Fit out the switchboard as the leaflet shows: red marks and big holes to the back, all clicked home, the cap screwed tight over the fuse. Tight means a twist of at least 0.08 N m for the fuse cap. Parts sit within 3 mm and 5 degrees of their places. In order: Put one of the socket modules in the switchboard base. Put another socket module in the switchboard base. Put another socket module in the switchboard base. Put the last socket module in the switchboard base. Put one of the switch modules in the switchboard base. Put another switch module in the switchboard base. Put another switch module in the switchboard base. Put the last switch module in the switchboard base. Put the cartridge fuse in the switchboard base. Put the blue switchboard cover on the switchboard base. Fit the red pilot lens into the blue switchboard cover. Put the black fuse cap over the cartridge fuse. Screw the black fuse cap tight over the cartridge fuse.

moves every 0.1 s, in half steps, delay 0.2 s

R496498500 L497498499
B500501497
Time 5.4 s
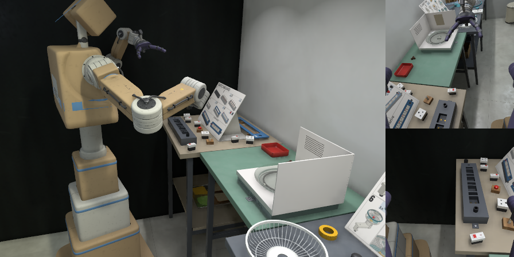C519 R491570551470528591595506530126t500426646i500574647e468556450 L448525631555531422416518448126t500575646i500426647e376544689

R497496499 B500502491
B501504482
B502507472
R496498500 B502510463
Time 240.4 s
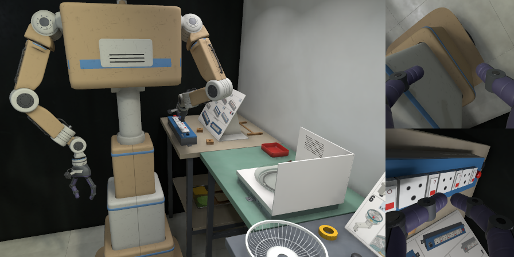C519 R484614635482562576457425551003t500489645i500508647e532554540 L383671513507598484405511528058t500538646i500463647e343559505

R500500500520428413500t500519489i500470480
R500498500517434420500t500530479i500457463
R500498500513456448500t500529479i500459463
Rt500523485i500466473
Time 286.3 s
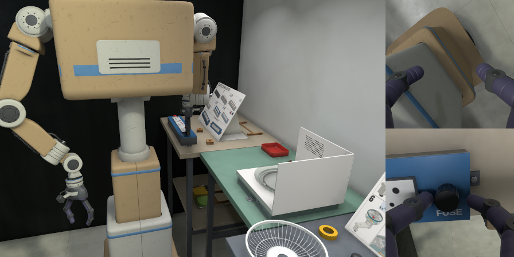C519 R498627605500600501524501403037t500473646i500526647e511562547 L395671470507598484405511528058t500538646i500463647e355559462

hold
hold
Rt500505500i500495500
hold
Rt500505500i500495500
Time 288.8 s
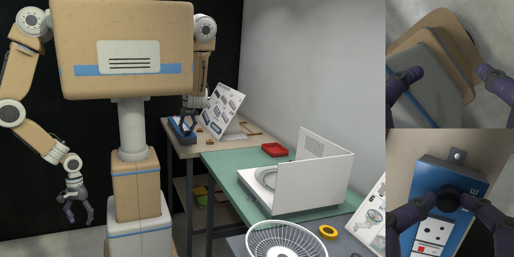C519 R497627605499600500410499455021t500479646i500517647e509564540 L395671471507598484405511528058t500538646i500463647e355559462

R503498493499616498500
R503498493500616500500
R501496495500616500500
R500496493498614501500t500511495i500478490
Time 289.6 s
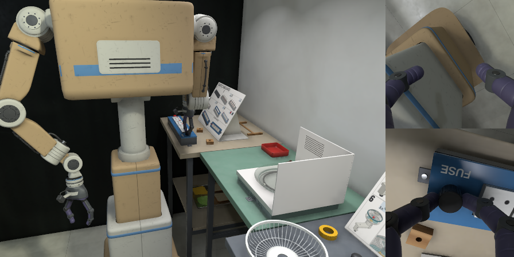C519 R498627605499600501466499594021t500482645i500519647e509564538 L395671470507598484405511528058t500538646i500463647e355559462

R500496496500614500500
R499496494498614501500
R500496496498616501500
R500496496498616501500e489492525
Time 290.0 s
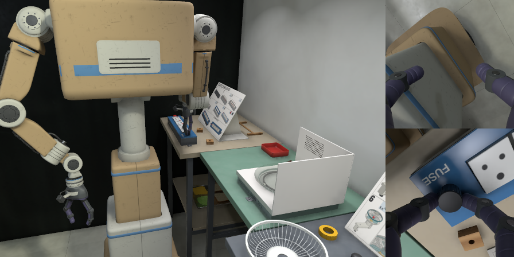C519 R498627605499600501545499589021t500481645i500519647e508564539 L395671470507598484405511528058t500538646i500463647e355559462

R500496496500616500500t500510496i500476489
R500494496499616498500
R500494496497614499500
R498494497498590501500
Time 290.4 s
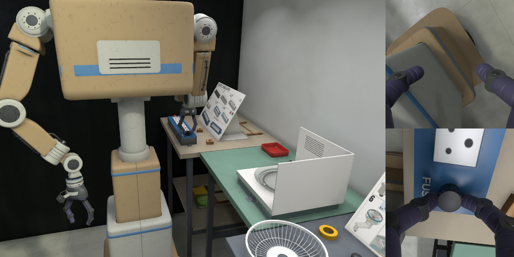C519 R498627605499600501597501526021t500481645i500518646e506563543 L395671471507598484405511528058t500538646i500463647e355559462

R498494501500546500500t500513496i500480492e495496508
hold
hold
hold
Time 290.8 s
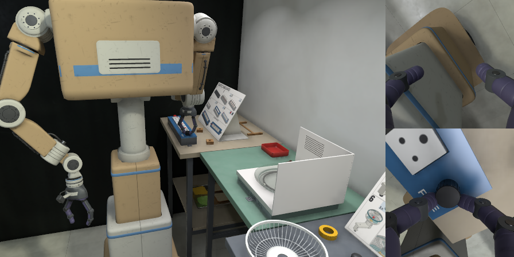C519 R497627603499600500594501466019t500480645i500515645e503562546 L395671470507598484405511528058t500538646i500463647e355559462

Rt500509497i500485494
Rt500503499i500495498
Rt500499500i500501500
Rt500497500i500503500
Rt500495500i500504500
Rt500494500i500506500
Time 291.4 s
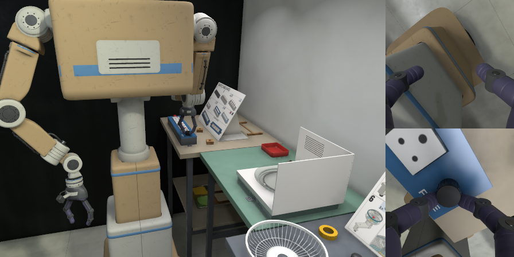C519 R497627604499600500594501465021t500480646i500517646e504562546 L395671470507598484405511528058t500538646i500463647e355559462

Rt500496500i500507500
R502498499t500499500i500505500
Rt500501500i500502500
R501498502
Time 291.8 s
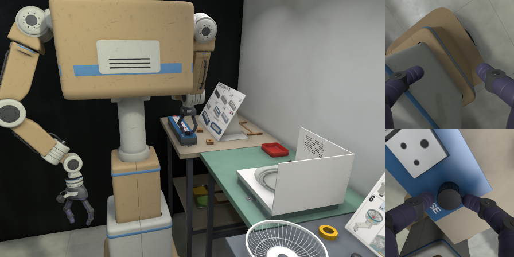C519 R497627605499600500594501465033t500474646i500523646e504562546 L395671471507598484405511528058t500538646i500463647e355559462

R500498504501500497500
hold
hold
hold
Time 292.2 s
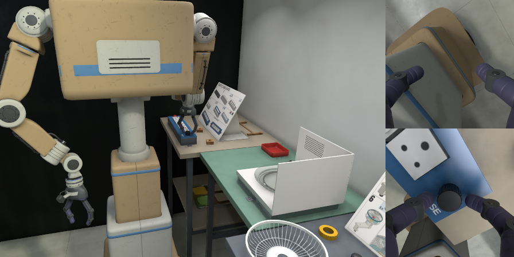C519 R497627605500600500594500465034t500475646i500525646e503561547 L395671470507598484405511528058t500538646i500463647e355559462

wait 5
Rt500505500i500496500
hold
R502498499t500505500
Rt500505500i500496501
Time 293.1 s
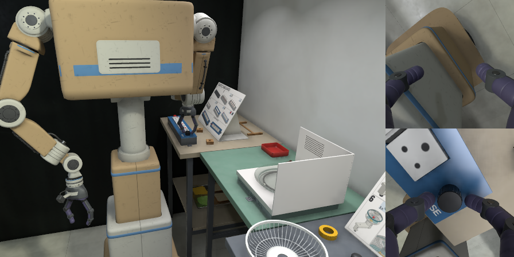C519 R497627605501600500594500465030t500477646i500523646e503561547 L395671470507598484405511528058t500538646i500463647e355559462

Rt500501500i500496501
Ri500496500
Rt500504498i500496498
Rt500510496i500488495
Rt500516494i500482492
Rt500516494i500480492
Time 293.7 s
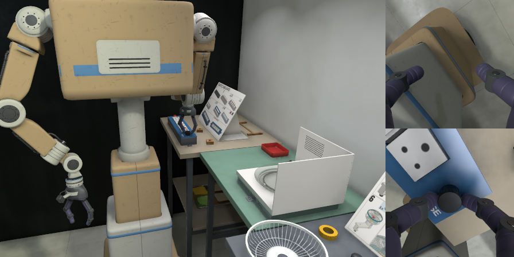C519 R498627605501600500594500465023t500480646i500519646e503561547 L395671470507598484405511528058t500538646i500463647e355559462

R501496497500512500500
R501496497500534500500
R502496499501552502500e498500501
R502496499501558502500
R502496496500552500500e504500500
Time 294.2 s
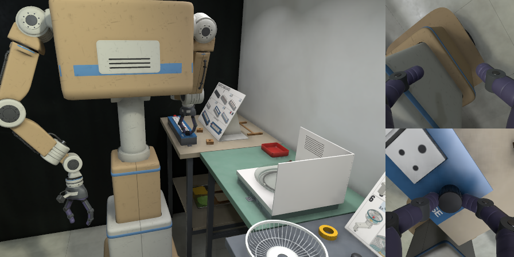C519 R497627605501600500589500455021t500482646i500519646e502561547 L395671470507598484405511528058t500538646i500463647e355559462

R500498496500540500500
R497496495500526500500e503502498
R496496493
hold
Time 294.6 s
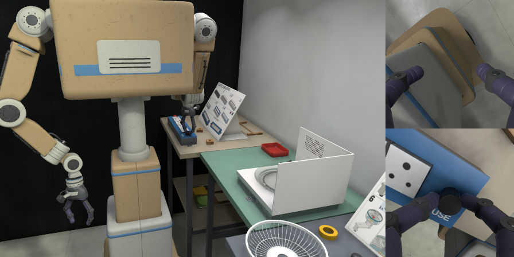C519 R498627606501600501568500427020t500482646i500518646e503561547 L395671471507598483405511528058t500538646i500463647e355559462

hold
Rt500507498i500490497
Rt500499500i500499500
Rt500498500i500502500
Rt500496500i500504500
Rt500491500i500509500
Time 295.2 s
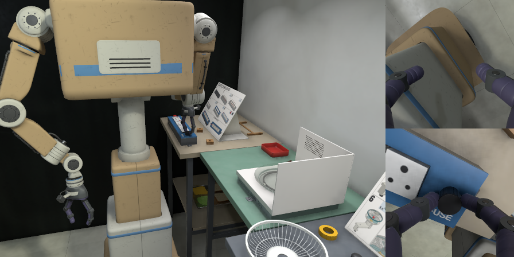C519 R498627606501600501564500423022t500481646i500519646e503561547 L395671470507598484405511528058t500538646i500463647e355559462

Rt500490500i500510500
Rt500494500i500507500
R502498499i500503500
hold
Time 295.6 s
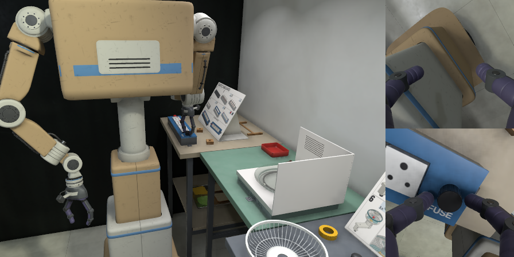C519 R497627605501600501564500423038t500472646i500526647e503561547 L395671470507598484405511528058t500538646i500463647e355559462

hold
R502490499
R502476499e530502503
R500458500e554502505
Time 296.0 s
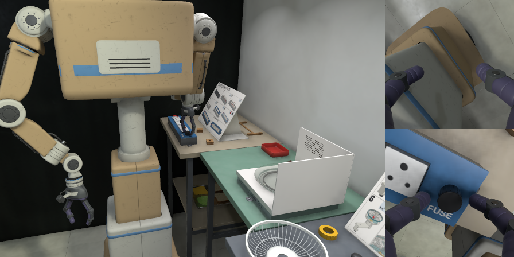C519 R497627605501600501564500423043t500470646i500529647e503561547 L395671470507598484405511528058t500538646i500463647e355559462

R502440499e572498510
R502434496e570492519
R501448495e550490517
R500468496e524494509
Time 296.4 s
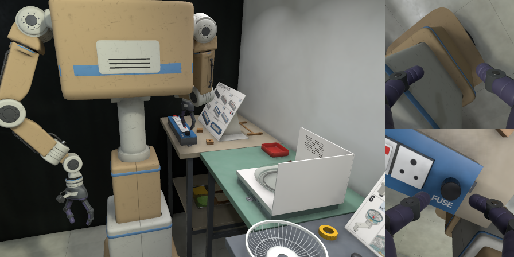C519 R498617606501600501564500423043t500470646i500529647e513561548 L395671470507598484405511528058t500538646i500463647e355559462

hold
hold
hold
hold
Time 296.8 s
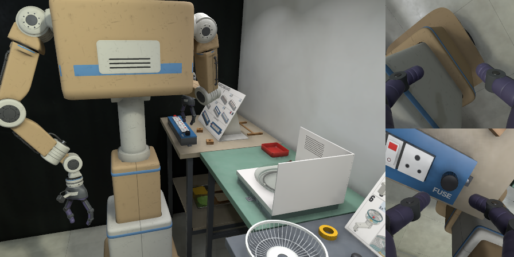C519 R498612605501600501564500423043t500470646i500529647e520560550 L395671470507598484405511528058t500538646i500463647e355559462

R493492500505500501500t500488500i500512500
R484484500512500504500t500486500i500514500
R472474500520500506500
R461468500528500508500
R453464500534500510500e504512465
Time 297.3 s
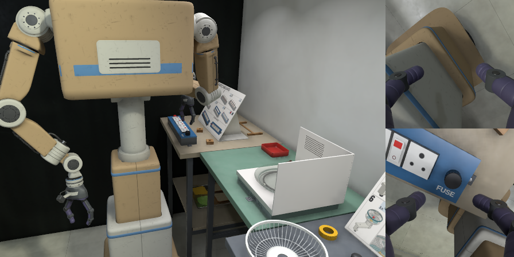C519 R496611606499600505564504423059t500461646i500537647e521560549 L395671470507598484405511528058t500538646i500463647e355559462

R452464501534500510500e503512463
R450464502534500510500
R450464502537500511500
R453464503537500511500
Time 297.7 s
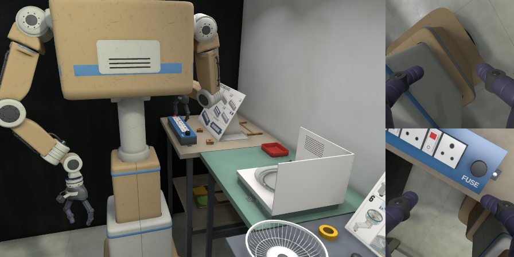C519 R487604607493596526563525426070t500456646i500543647e523562543 L395671470507598484405511528058t500538646i500463647e355559462

R457466503531500509500
R465472500526500508500
R478480499518500506500
R489490497
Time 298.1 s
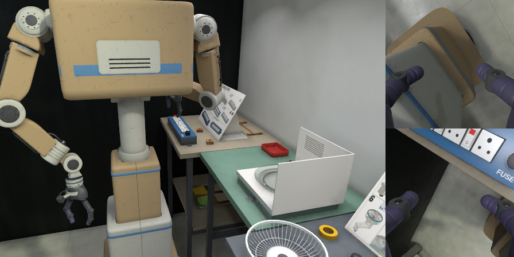C519 R476597608487586549561546435070t500456646i500543647e525563540 L395671470507598484405511528058t500538646i500463647e355559462

hold
hold
hold
hold
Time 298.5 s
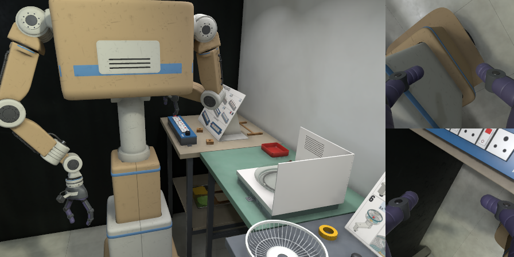C519 R473595609485582556559552439070t500456646i500543647e526562541 L395671470507598484405511528058t500538646i500463647e355559462

hold
hold
hold
hold
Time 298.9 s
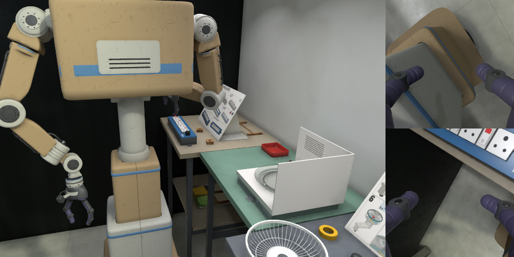C519 R473595609485582555559552439070t500456646i500543647e526562541 L395671470507598484405511528058t500538646i500463647e355559462

hold
hold
hold
hold
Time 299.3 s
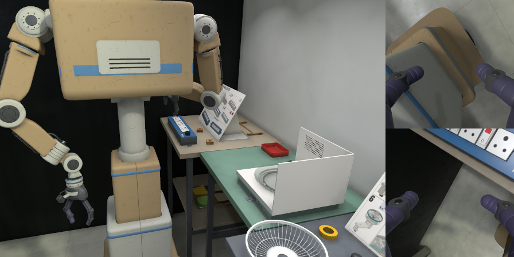C519 R473595609485582555559552439070t500456646i500543647e526562541 L395671470507598484405511528058t500538646i500463647e355559462

done
